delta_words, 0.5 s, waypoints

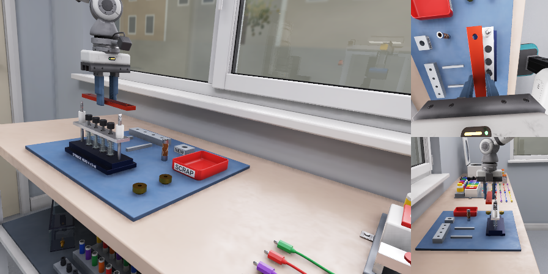R -248 115 706, 1 100 1, -62 2 -78, 25. Base. Camera 284, 3 26 97, 99 -10 0

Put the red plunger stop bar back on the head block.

R left 8 up 3 near 28 tipaway 0 close 25 B500500500
